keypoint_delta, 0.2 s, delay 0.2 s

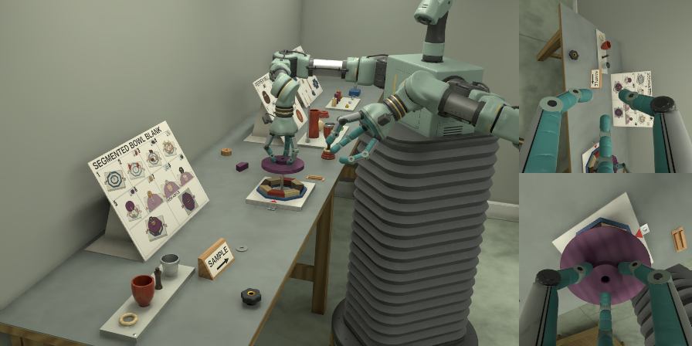R 87 642 1746, 0 100 0, 98 0 20, 44, tips 0 -30 146, 26 15 146, -26 15 146. L 193 437 1261, -80 57 -16, -53 -81 -25, 45, tips 0 30 146, 26 -16 147, -26 -16 147. Base. Camera 778, 1 37 93, 100 -1 0

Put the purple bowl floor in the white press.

R500518500514500503485500497t500515494i482487492m518489492 L500500500498496499503504501t500500500i500500500m500500500 B500500500
